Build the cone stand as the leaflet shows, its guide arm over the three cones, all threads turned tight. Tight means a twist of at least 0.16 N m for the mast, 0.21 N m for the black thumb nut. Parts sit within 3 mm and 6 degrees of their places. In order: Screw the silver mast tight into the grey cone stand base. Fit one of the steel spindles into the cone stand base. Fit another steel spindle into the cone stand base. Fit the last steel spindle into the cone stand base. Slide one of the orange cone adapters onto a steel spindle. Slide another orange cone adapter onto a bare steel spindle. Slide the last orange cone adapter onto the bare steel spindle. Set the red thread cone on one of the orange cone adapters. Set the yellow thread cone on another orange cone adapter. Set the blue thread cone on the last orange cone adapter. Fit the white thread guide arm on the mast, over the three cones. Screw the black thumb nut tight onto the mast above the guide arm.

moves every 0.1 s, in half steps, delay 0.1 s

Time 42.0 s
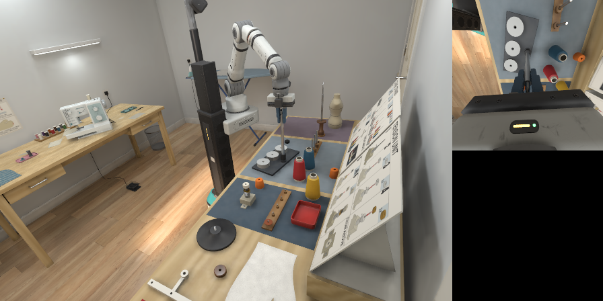C529 R547618510500600499584500446013e519523592

R501500504502612500500
R502500502502612500500
R502500502502612500500
R502500502502614500500
R502500502500614500500
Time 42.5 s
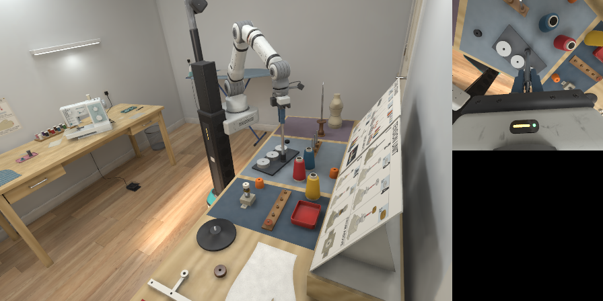C529 R547618510500600499502499400013e519523591

R502500502500612500500
R502500502500612500500
R502500502500596500500
R502500502500556500500
hold
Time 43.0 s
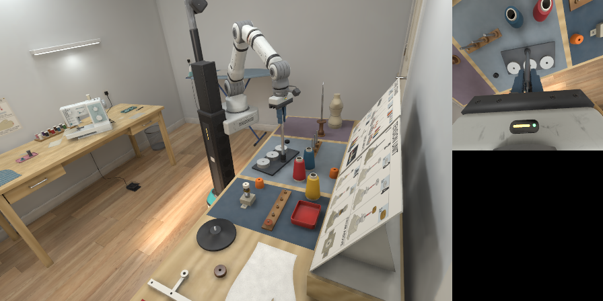C529 R547618510500600499420499440013e519523591

hold
R502500500500500500511
hold
hold
hold
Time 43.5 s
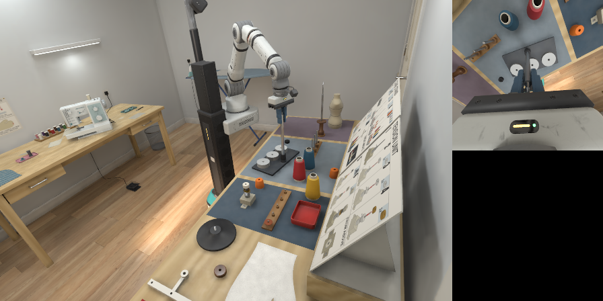C529 R547618510500600499415499448019e519523591

R498498500500496500500
R498498500500464500500
R500500500500422500500
R500500500500396498500
R500500500500388498500
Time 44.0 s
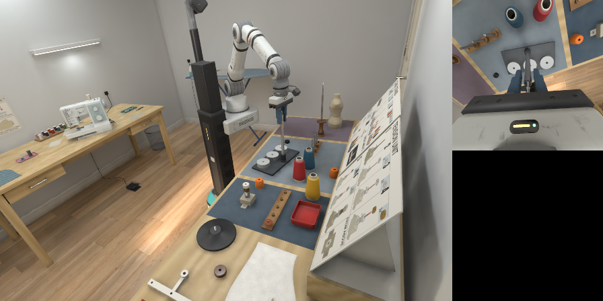C529 R547618510500600499431499428024e519523591

R500500500500388500500
R500500500500388500500
R500500500500388500500
R500500500500388500500
R500500500500388500500
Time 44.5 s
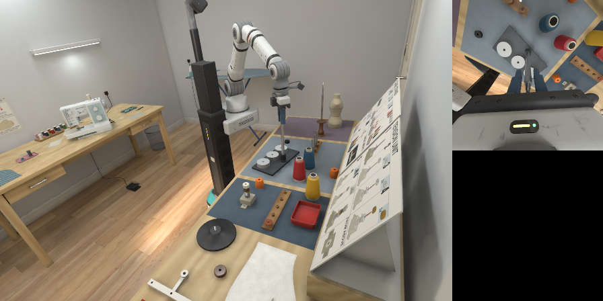C529 R547618510500600500521500402024e519523591

R500500500500388500500
R500500500500388500500
R500498500500388500500
R500498502502386500500
R500500500502386500500
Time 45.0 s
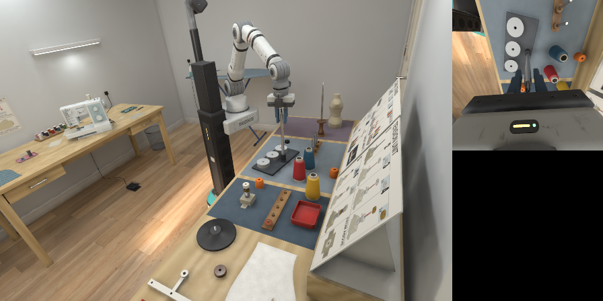C529 R547618510500600499593500463024e519523591

R500500500500388498500
R500500500500388498500
R500500500500388500500
R500500500500388500500
R502500500500388500500
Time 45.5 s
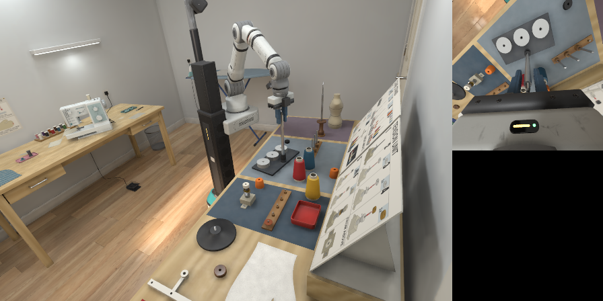C529 R547618510500600500582500557024e519523591

R500498500500388500500
R500500500500388500500
R500500500500388498500
R500500500500388498500
R500498500500388500500
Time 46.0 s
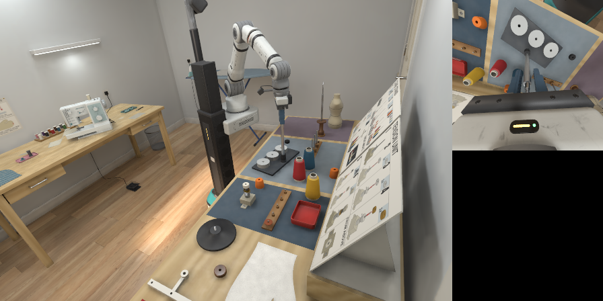C529 R547618510500600500499500600024e519523591

R500500500500388500500
R500500500500390500500
R500500500500422498500
R500500500500464500500
hold
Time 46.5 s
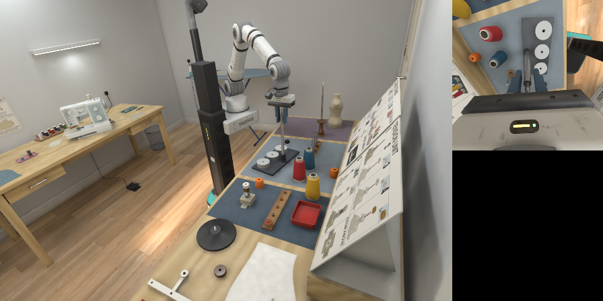C529 R547618510500600500421500561024e519523591

R500500500500500500476
hold
hold
hold
hold
